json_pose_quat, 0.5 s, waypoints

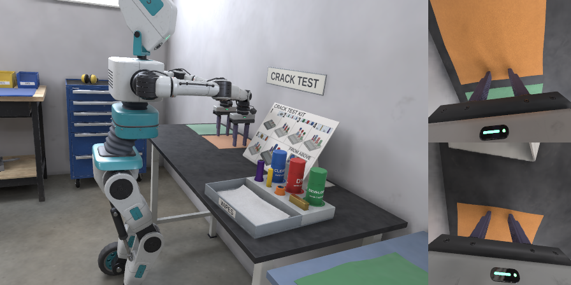R 585 -55 16, 0 0 -100, -100 -1 0, 49. L 581 151 16, 0 0 -100, -100 -1 0, 49. Base. Camera -227 -1499 489, 40 87 -28, 92 -40 8
{"right": {"position": [0.585, -0.055, 0.016], "rotation": [0.002, -0.710, 0.704, 0.000], "gripper": 0.049}, "left": {"position": [0.581, 0.151, 0.016], "rotation": [0.001, -0.712, 0.702, 0.001], "gripper": 0.049}, "base": [0.000, 0.000, 0.000]}

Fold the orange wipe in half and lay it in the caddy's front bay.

{"right": {"position": [0.584, -0.055, 0.011]}, "left": {"position": [0.581, 0.152, 0.011]}}
